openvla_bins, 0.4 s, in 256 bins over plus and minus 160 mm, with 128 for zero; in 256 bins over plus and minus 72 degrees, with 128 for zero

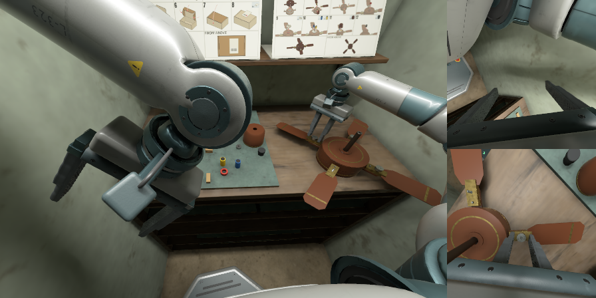R 404 -58 714, 1 69 72, -58 -58 56, 38. L -189 102 268, -70 57 43, -71 -58 -39, 128. Base. Camera 555, 0 -68 -73

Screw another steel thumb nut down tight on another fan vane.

129 128 128 128 73 69 76 128 128 128 128 128 128 255 128 128 128
